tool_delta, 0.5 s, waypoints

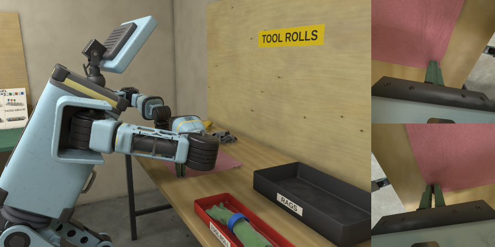R -32 487 1126, 0 100 2, 92 0 39, 8. L -118 488 1345, 0 100 -1, -93 0 -38, 0. Base. Camera 501, -1 24 97, 100 2 0

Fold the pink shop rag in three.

R499503502500500500498 L500497501500500500500 B500500500
